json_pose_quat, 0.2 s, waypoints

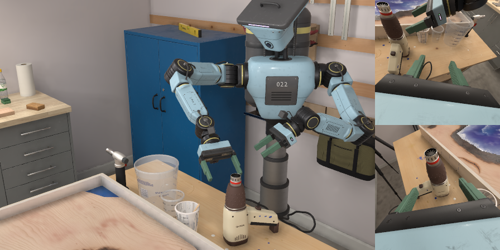R 663 -247 210, 77 35 -53, 42 -91 0, 100. L 504 -114 233, 27 -82 -51, -95 -30 -2, 60. Camera 2045 -243 889, -94 -9 -34, -8 100 -2
{"right": {"position": [0.663, -0.247, 0.210], "rotation": [0.103, -0.855, -0.189, -0.472], "gripper": 0.100}, "left": {"position": [0.504, -0.114, 0.233], "rotation": [0.287, 0.699, -0.516, 0.404], "gripper": 0.060}}

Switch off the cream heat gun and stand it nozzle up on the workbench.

{"right": {"position": [0.657, -0.250, 0.213], "rotation": [0.104, -0.855, -0.189, -0.471]}, "left": {"position": [0.505, -0.113, 0.232]}}
